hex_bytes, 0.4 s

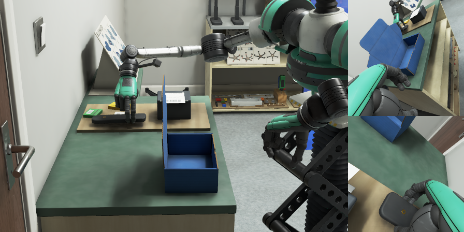R -152 641 1733, 0 100 0, -3 0 -100, 48, tips 15 16 124, 23 80 125, 6 80 125, -10 40 61, -21 40 55. L 248 513 1110, -9 99 11, 61 14 -78, 44, tips 14 -17 124, 24 -77 125, 6 -76 125, -10 -40 66, -22 -39 60. Base. Camera 682, 0 35 94, 100 1 0

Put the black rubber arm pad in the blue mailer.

8AF8484CD80180D832A7080080080080080080080080080080180D7DF7FD7FD7DD8008008008008008008A8800800800800800800800800800800800800800800800800800800
